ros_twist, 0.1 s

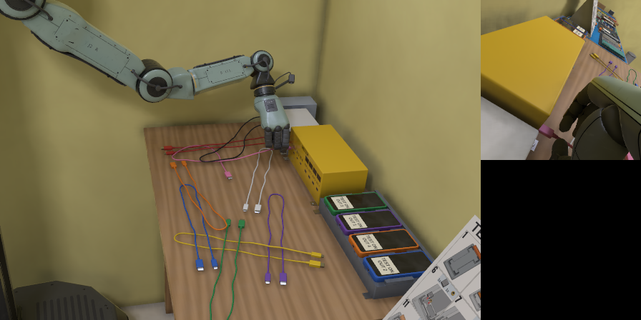R 760 -30 42, 11 -1 -99, -11 -99 0, 4, tips 22 40 129, 24 73 131, 8 52 90, -13 48 80. Base. Camera 123 -1372 830, 31 81 -49, 94 -33 5

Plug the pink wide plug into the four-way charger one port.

twist: {linear: {x: -0.049, y: -0.006, z: 0.085}, angular: {x: -0.01, y: -0.23, z: 0.00}}
gripper: {position: 0.004}
thumb: {thumb_x: 0.000, thumb_y: 0.000, thumb_z: 0.000}
index: {index_x: 0.000, index_y: 0.000, index_z: 0.000}
middle: {middle_x: 0.000, middle_y: 0.000, middle_z: 0.000}
ring: {ring_x: 0.000, ring_y: 0.000, ring_z: 0.000}
cmd_vel: {linear: {x: 0.000, y: 0.000}, angular: {z: 0.00}}
